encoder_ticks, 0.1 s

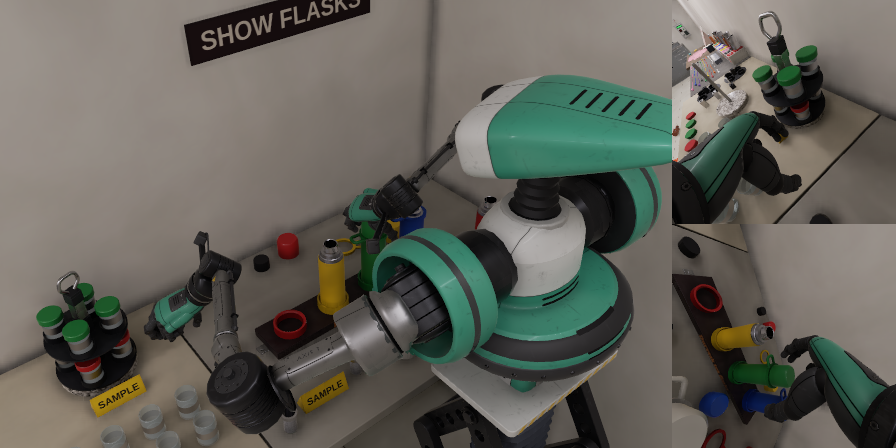R joints 96 16 -96 121 50 -104 70, 379 9 270, 18 -47 -86, 93 36 0, 77, tips 15 1 124, 24 92 125, 7 92 125, -10 40 66, -22 39 59. L joints 36 60 -43 96 26 -81 107, 527 425 129, 25 -8 -96, -31 -95 0, 62, tips 15 -8 124, 24 -85 125, 7 -85 125, -10 -40 66, -22 -39 59. Torso joints 384. Base. Camera -474 715 1116, 65 -46 -60, -60 -80 -3
3144,2228,953,3420,2620,861,2844,77,15,1,124,24,92,125,7,92,125,-10,40,66,-22,39,59,2452,2730,1554,3141,2343,1123,3265,62,15,-8,124,24,-85,125,7,-85,125,-10,-40,66,-22,-39,59,384,0,0,2048

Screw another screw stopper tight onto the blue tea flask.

3144,2227,954,3421,2621,860,2845,76,15,1,124,24,92,125,7,93,125,-10,40,66,-21,39,59,2451,2732,1555,3144,2344,1124,3266,62,15,-8,124,24,-85,125,7,-85,125,-10,-40,66,-21,-39,59,384,-3,4,2017
